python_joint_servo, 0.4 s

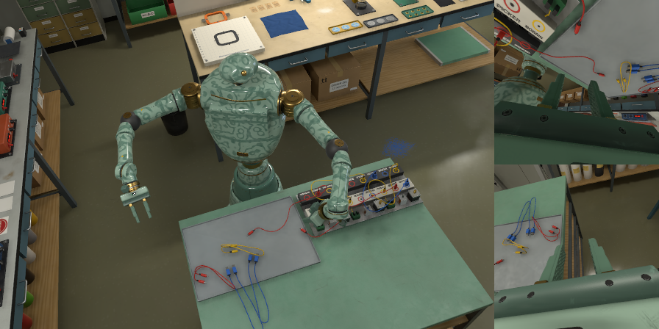R joints 91 56 -90 81 -85 40 -30, 659 -294 244, 66 48 -58, 58 -81 -1, 40. L joints 85 49 -76 50 164 -134 119, 508 376 189, -27 -52 -81, 90 -44 -1, 40. Torso joints 391. Base. Camera 1421 452 1640, -61 -21 -77, -22 97 -9
right.servo_j([1.592, 0.983, -1.563, 1.406, -1.479, 0.693, -0.530])
right.gripper.move(0.040)
left.servo_j([1.480, 0.850, -1.326, 0.873, 2.856, -2.344, 2.078])
left.gripper.move(0.040)
torso.move(0.391)
base.move(0.000, 0.000, 0.000)

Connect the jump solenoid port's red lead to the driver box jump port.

right.servo_j([1.591, 0.982, -1.563, 1.403, -1.477, 0.693, -0.534])
left.servo_j([1.420, 0.897, -1.306, 0.993, 2.802, -2.259, 2.052])
